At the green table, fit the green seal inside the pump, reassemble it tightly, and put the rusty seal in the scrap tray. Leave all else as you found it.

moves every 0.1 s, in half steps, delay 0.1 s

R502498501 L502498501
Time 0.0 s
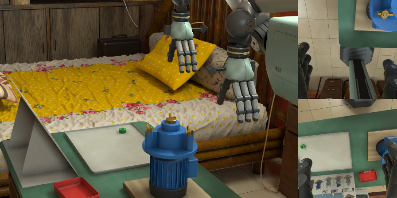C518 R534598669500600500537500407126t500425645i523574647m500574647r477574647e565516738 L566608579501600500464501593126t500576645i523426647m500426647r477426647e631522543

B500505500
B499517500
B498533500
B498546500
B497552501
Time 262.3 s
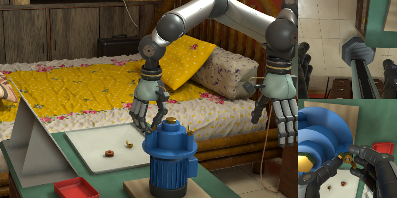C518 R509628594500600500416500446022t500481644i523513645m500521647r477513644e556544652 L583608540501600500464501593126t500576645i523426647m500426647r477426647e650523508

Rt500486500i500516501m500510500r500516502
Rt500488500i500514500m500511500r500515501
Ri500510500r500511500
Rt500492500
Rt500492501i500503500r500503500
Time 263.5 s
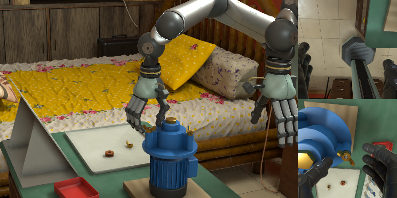C518 R508625594500600500416500446055t500463645i523535646m500535647r477535646e557543651 L583608540501600500464501593126t500576645i523426647m500426647r477426647e651523508

R501448526500482500500e520462502
R493468552500462500500t500502500
R487490583501442498500t500506500
R482502607501424498500t500507500
R482512619499412497500
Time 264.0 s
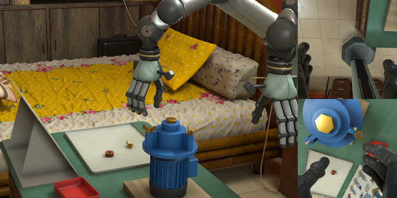C518 R507616607500600500439500421059t500459645i523535646m500535647r477535646e560534660 L584608540501600500464500593126t500576645i523426647m500426647r477426647e650523508

R486530621501406498500e485504593
R485548614501404498500e476530590
R485566607501404498500e474546584
R485576602501404498500e480550579
R487576599503406499500e484552572
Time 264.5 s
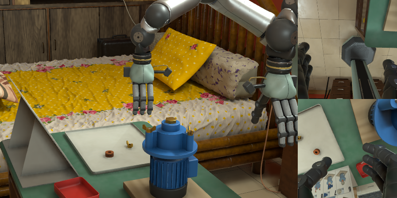C518 R501629637500600499523499403056t500462645i523535646m500535647r477535646e556537686 L583608540501600500464500593126t500576645i523426647m500426647r477426647e650523508

R489574600502406501500e485556570
R488576601500404500500e490562570
R488574597501406498500e495564561
R488576597501408498500e498566556
R486578600500404500500e501560551
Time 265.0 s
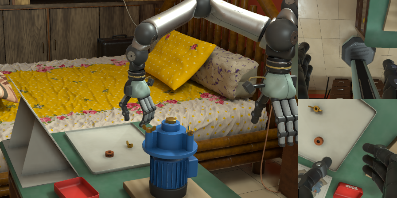C518 R497650664500600500590499456056t500462645i523535646m500535647r477535646e553552706 L583608540501600500464501593126t500576645i523426647m500426647r477426647e650523508

R486574596500406500500e504560546
R489576600502406501500e504564541
R489572591500412500500e504558530
R490568582500420500500e503558523
R493556556500444500500e500550512
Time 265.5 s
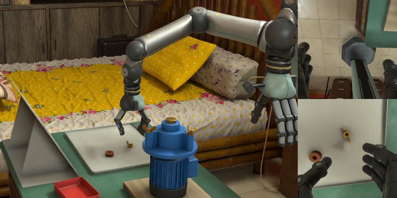C518 R492671690501600499592499538056t500462645i523535646m500535647r477535646e554568719 L583608540501600500464501593126t500576645i523426647m500426647r477426647e650523508

R500544532502468501500
R501522510501486503500
hold
hold
R503496499
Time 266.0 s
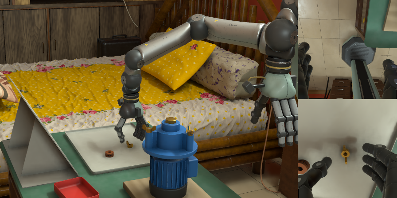C518 R491679696500600500582500557056t500462645i523535646m500535647r477535646e555576721 L583607540501600500464501593126t500576645i523426647m500426647r477426647e650523508

hold
hold
R502496497
R503496495
hold
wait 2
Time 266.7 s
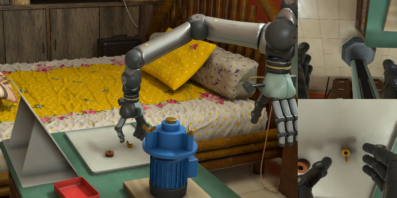C518 R491679696500600500582500557056t500462645i523535646m500535647r477535646e555576721 L583607540501600500464501593126t500576645i523426647m500426647r477426647e650523508

R498506499500498500500t500503500i500497500m500497500r500497500
R496514500t500507500i500494500m500493500r500493500
R498520499500498500500t500510500i500491500m500490500r500490500
R500524500500498500500t500512500i500489500m500488500r500489500
R500522500t500512500i500488500m500488500r500488500e493526492
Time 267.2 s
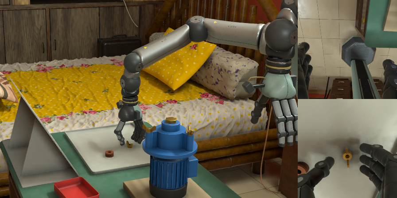C518 R490683696500600500581500558042t500469645i523529646m500528647r477528647e554577720 L583608540501600500464501593126t500576645i523426647m500426647r477426647e650523508

R503516499t500513500i500489500m500488500r500488500
R503508499t500513500i500489500m500488500r500488500
Rt500506500i500494500m500494500r500495500
Rt500506500i500495500m500495500r500495500
Rt500503499i500499500m500497499r500499500
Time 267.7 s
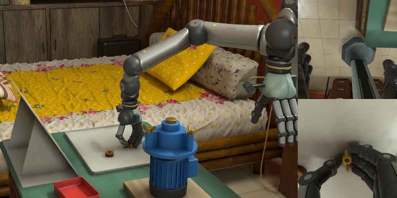C518 R490685695500600499581501559016t500482646i523515646m500515647r477514647e553581719 L583607540501600500464501593126t500576645i523426647m500426647r477426647e650523508

Rt500509497i500498499m500494498r500496499
R505500503t500513494i500496498m500491496r500495497
R503490502t500515494i500495498m500490496r500494497
R503478502i500495498m500489496r500495498
R503468499m500486495
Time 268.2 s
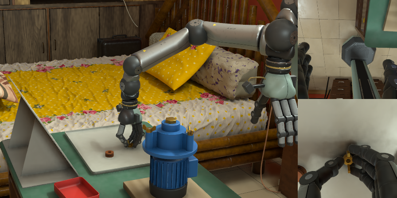C518 R490684696500600500581500559013t500486644i523511645m500516647r477509645e553580719 L583608540501600500464501593126t500576645i523426647m500426647r477426647e650523508

R504468498t500509497i500498500m500487496r500497500
R501476498t500507498i500499500m500488496r500499500
Rt500507497
R503498499t500508497
hold
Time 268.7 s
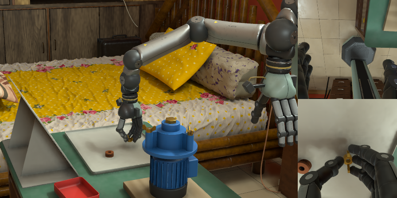C518 R490679696500600500581500559013t500485645i523511645m500516648r477509645e554578720 L583607540501600500464501593126t500576645i523426647m500426647r477426647e650523508

R504494498
R505476496
R507456488
R515436470500504500500
R526424451500508500500
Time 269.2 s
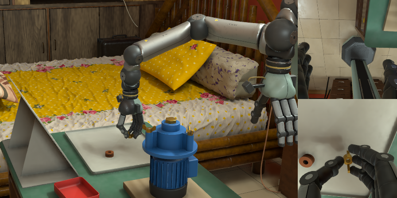C518 R491673694500600500581500558013t500485645i523511645m500516648r477509645e555576721 L583607540501600500464501593126t500576645i523426647m500426647r477426647e650523508

R535420432500508500500r500498499e501460494
R540422419500510500500t500510496i500498499m500487495e497452482
R543426414501510498500t500511496i500497499r500497499e495444472
R545424410500510500500t500510496i500498499r500498499e497436466
R546426413500510500500t500511495i500497499r500497499e497440461
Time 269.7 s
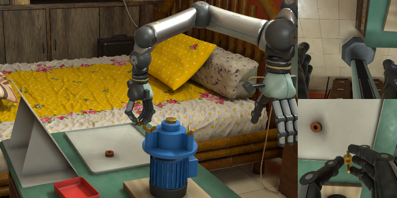C518 R501653674500600500586500551013t500485645i523510645m500516648r477509645e556564720 L583608540501600500464501593126t500576645i523426647m500426647r477426647e650523508

R546426413500512500500t500509496i500498499r500498499e498438455
R544428412498512499500t500511496m500486495r500497499e498442451
R543428414498510499500i500497499e500442447
R543428414499510497500t500510496i500498499m500487495r500498499e504438440
R544426412500510500500t500507497i500499500m500488496r500499500e509434436
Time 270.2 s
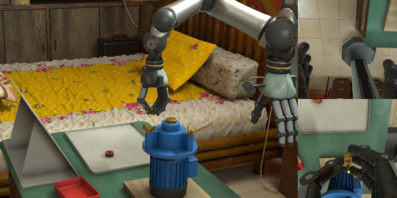C518 R513633650500600500591500542013t500485645i523510645m500516647r477508645e556547710 L583607540501600500464501593126t500576645i523426647m500426647r477426647e650523508

R545432410500510500500e513440434
R546436409498512499500e515444430
R546450409498512499500e509462432
R544466412500510500500e503480435
R539488425500506500500e496494442
